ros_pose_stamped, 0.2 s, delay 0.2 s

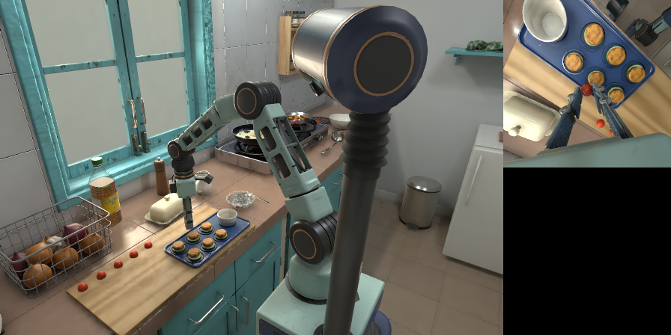R 541 -55 84, 0 0 -100, -80 60 0, 26. Base. Camera -209 618 750, 52 -74 -42, -82 -58 0
pose: {position: {x: 0.5405, y: -0.0549, z: 0.0838}, orientation: {x: -0.448, y: 0.894, z: -0.002, w: 0.001}}
gripper: {position: 0.0259}
base: {forward: 0.0000, left: 0.0000, turn_left: 0.000}

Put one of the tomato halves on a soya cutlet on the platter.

pose: {position: {x: 0.5166, y: -0.0722, z: 0.0878}, orientation: {x: -0.448, y: 0.894, z: -0.001, w: -0.002}}
gripper: {position: 0.0257}
base: {forward: 0.0000, left: -0.0001, turn_left: 0.000}
